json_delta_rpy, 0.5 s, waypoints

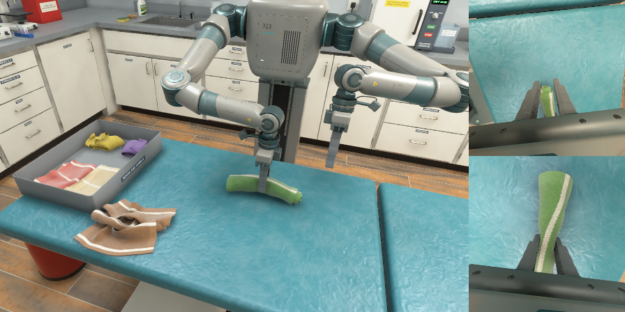R 528 62 40, 2 -1 -100, -100 -1 -2, 30. L 514 262 182, 21 0 -98, 98 -1 21, 30. Base. Camera 1355 207 724, -79 -24 -56, -31 95 3

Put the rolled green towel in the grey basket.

{"right": {"position": {"x": 6.9, "y": -34.1, "z": 76.0}, "grip": 0.22}, "left": {"position": {"x": -0.3, "y": 0.4, "z": 0.0}, "rotation": {"roll": -0.1, "pitch": 0.0, "yaw": 0.0}}, "base": {"forward": 0.0, "left": -0.2, "turn_left": 0.0}}
